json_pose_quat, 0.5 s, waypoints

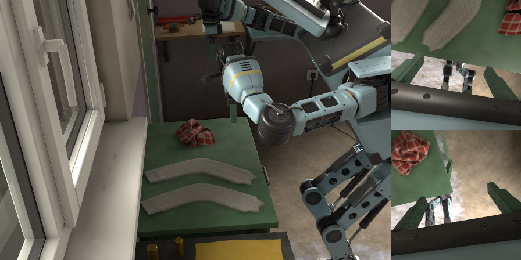R 530 -303 391, -1 0 -100, 0 -100 0, 110. L 484 118 326, 0 0 -100, 0 -100 0, 110. Base. Camera 589 1553 1058, 1 -87 -49, -100 1 -6
{"right": {"position": [0.530, -0.303, 0.391], "rotation": [0.002, -1.000, 0.000, 0.003], "gripper": 0.110}, "left": {"position": [0.484, 0.118, 0.326], "rotation": [0.000, 1.000, 0.000, -0.001], "gripper": 0.110}, "base": [0.000, 0.000, 0.000]}

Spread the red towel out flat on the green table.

{"right": {"position": [0.530, -0.302, 0.391]}, "left": {"position": [0.484, 0.119, 0.326]}, "base": [0.027, -0.062, 0.007]}
